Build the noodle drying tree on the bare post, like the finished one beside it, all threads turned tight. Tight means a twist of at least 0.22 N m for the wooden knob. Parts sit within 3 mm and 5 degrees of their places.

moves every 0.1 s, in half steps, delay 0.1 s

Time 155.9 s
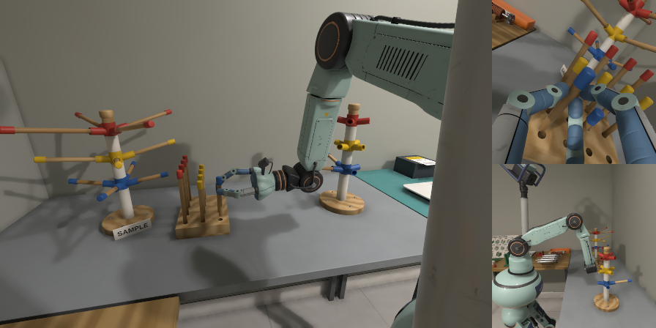C519 R487567386403516481480494598012t500484649i510510647m491507648e556473373

R585488454532462460500t500510495
R598488463534456458500i501499499
R604488473532452458500
R607488486530450456500
R610490494528450455500
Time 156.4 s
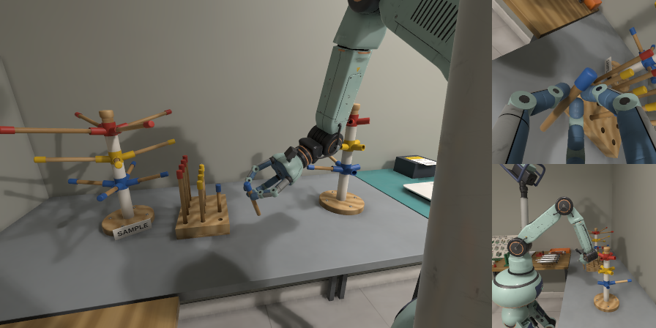C519 R511565377426554460444482581012t500486648i511511647m492509648e566452361

R612492498527452453500
R608492502525452451500
R606492504525452449500
R606494504525452447500
R604494506525452449500
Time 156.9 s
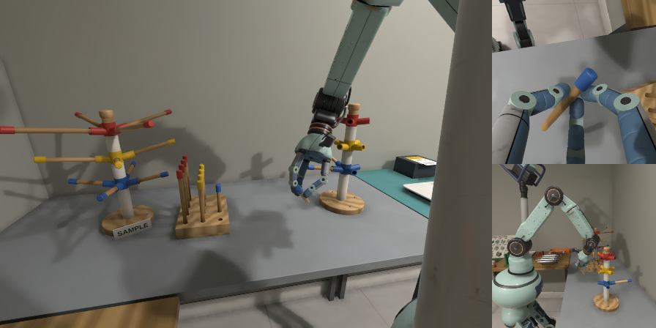C519 R545563377482588456409502541012t500486648i511511647m492509648e568440350

R604494508523450451500
R602492507521450453500
R600492509519448453500
R599490513517444453500
R595490521514444455500
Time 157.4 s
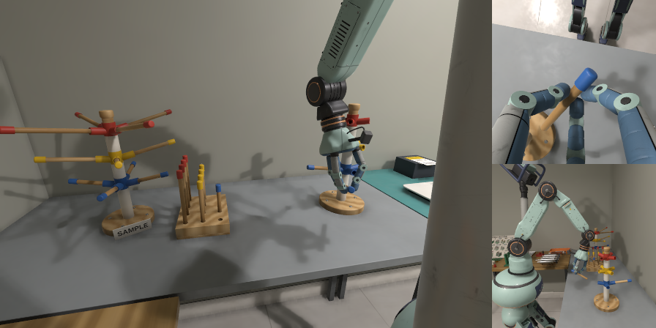C519 R575561379537590479408538499012t500486648i511511647m492509648e566435342

R578494530512454463500
R560498535508466470500
R534506538505480482500
R510514535502492492500
R501510522
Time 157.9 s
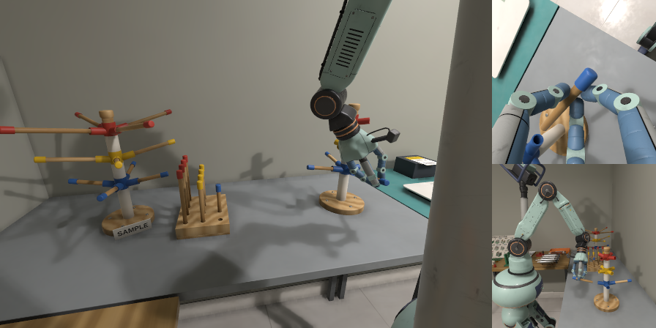C519 R589561388559581497420557479012t500486648i511511647m492509648e565437345

R500504508
hold
hold
R500500502502492500500
R502500506502488502500
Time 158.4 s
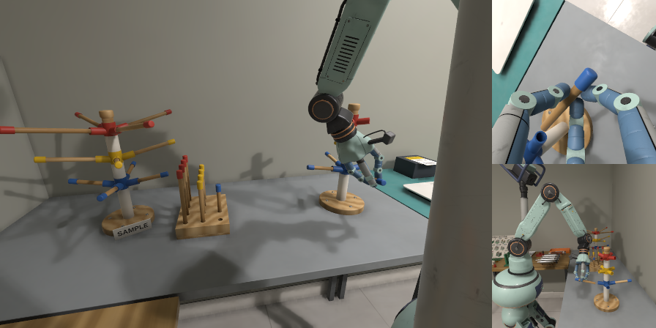C519 R589562390559581498421558478012t500486648i511511647m492509648e565438345

R502498504502486502500
R502498506504488502500
R502500508502492502500
R499502510
R497504514500500500500
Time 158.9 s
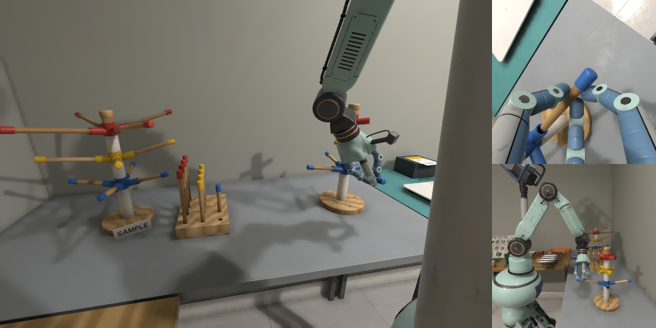C519 R589562392557582506423556471012t500486648i511511647m492509648e566436344

R497504518
R497504524
R497504526
R495504526
R495506524
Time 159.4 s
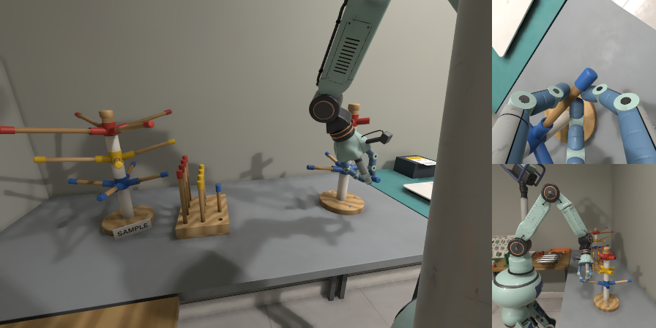C519 R588563398558582505423556471012t500486648i511512647m492509648e565439348

R497504516
hold
hold
Rt500497499i500495500m498498499
hold
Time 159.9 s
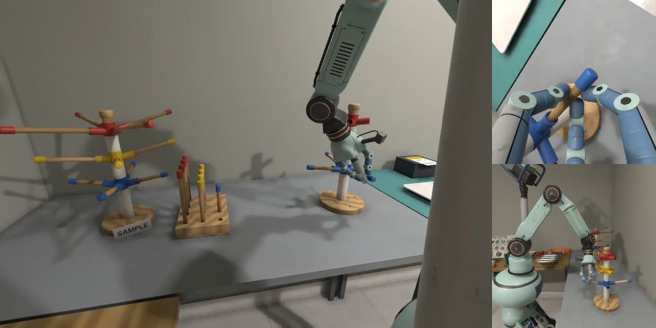C519 R588564400558582506423557471012t500486648i511512647m492509648e565440349

Rt500497499i500495500
Rt500497499i500495500m499499500
Rt500497499i500495500
Rt500497499i500495500
Rt500497499i500495500
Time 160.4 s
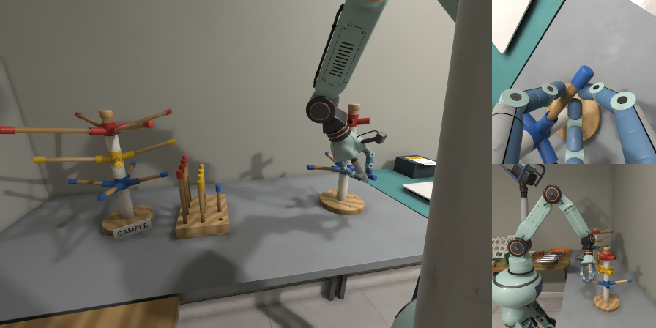C519 R588564400558582506423557471014t500480647i511507647m490507647e565440349

R500500500t500495500i499495500
Rt500494501
Rt500493501i497495498
Rt500495501i496496497
hold
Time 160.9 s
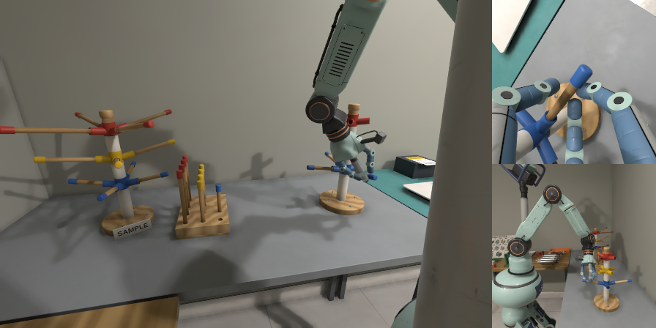C519 R587564400558582506423557471019t500471647i510505648m490507647e565440349

R500496500i495496496
R488486499i495496496
R476476497
R466472492498504502500i498497499
R460474490498510508500i502501502
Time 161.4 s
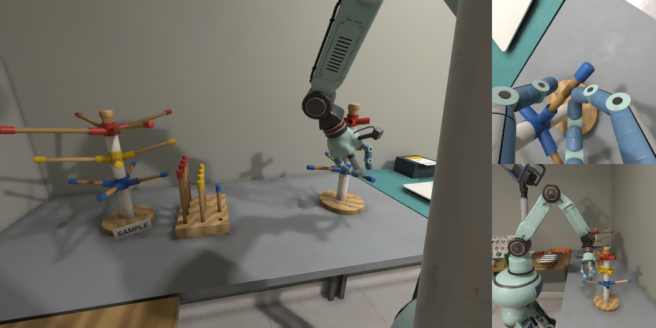C519 R583559399557582505422556472015t500470647i505502644m490507647e564438346

R447490483499522522500t500501500i503503503
R435510477496536534500i503503502
R425522474494546542500
R421530474492550546500t500501499
R417532478489550548500
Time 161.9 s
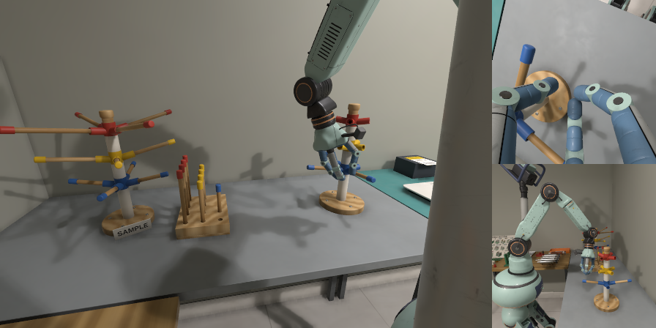C519 R562563392524596484403525505017t500472647i508504646m490507647e564438345

R415532479485550547500
R415532479481548547500
R415534479479548547500
R415534479478548545500
R415534479475548547500
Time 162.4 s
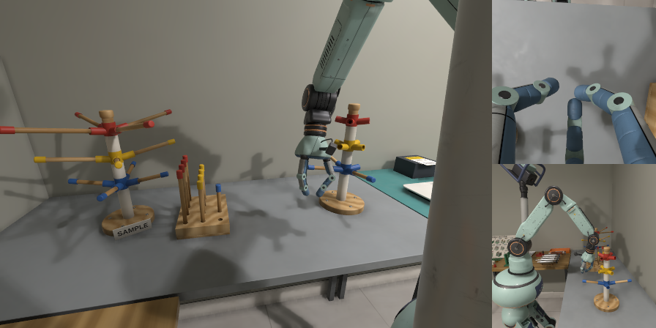C519 R539571386478592469410493543017t500472646i508505646m490507647e565444353

R419532482476548545500
R423532484474548545500
R430530490472548545500
R436530499472548543500
R443526511474548543500
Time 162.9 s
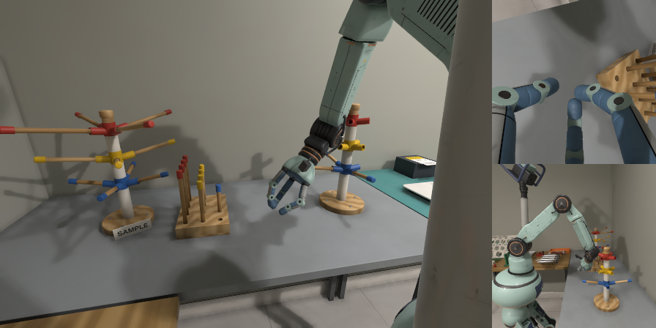C519 R516579383428563470448479583017t500472646i508505646m490507647e566457366

R447524521472548543500
R456518536472548543500
R463512548474546545500
R469504558473542549500
R471498561473536549500
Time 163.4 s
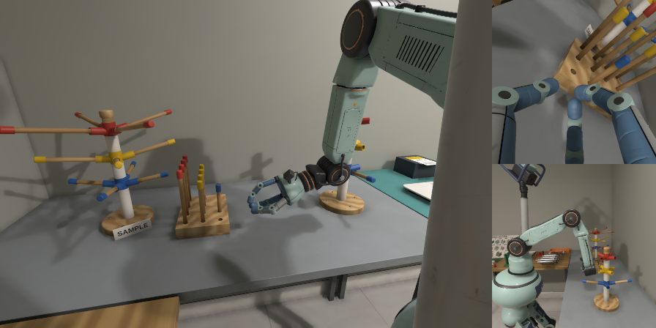C519 R504581394404527492488489599017t500472646i508505646m490507647e567479378

R467494550478526541500
R462494534486514531500
R459496516493506518500
R462500506
R476500501
